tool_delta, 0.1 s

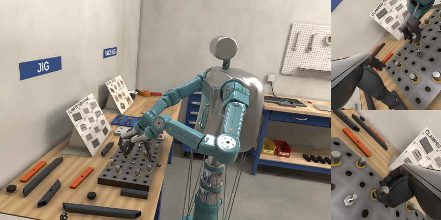R -153 650 1243, 0 100 0, -99 0 12, 17, tips 16 30 124, 24 62 125, 7 62 125. L -71 565 1029, 0 100 0, 96 0 -29, 96, tips 15 12 123, 21 -106 124, 4 -106 125. Base. Camera 733, 3 30 95, 100 -10 0

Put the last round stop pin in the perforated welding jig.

R500500501500500500485t501511497i499495498m500494498 L500500500
